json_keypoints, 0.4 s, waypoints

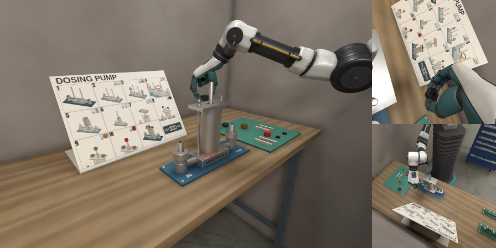R 555 -499 1005, -6 -19 -98, 99 -11 -4, 23, tips 15 28 124, 24 66 125, 6 66 125, -10 42 57, -22 42 51. Base. Camera 542 182 1133, 11 -94 -33, -99 -12 -1
{"arm": {"points": [562.9, -476.2, 1122.1, 534.0, -497.0, 1005.5, 576.3, -501.7, 1003.7], "thumb": [15.1, 28.1, 124.2], "index": [23.6, 65.7, 125.5], "middle": [5.8, 65.7, 125.2], "ring": [-10.3, 41.6, 56.6], "little": [-21.8, 41.9, 50.8]}, "base": [0.0, 0.0, 0.000]}

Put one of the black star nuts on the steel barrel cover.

{"arm": {"points": [590.7, -389.1, 1181.9, 576.1, -415.1, 1064.8, 603.7, -410.5, 1063.7], "thumb": [15.5, 37.9, 121.9], "index": [23.6, 60.7, 124.5], "middle": [5.6, 60.2, 123.3], "ring": [-10.2, 43.7, 55.5], "little": [-21.4, 41.6, 51.1]}}
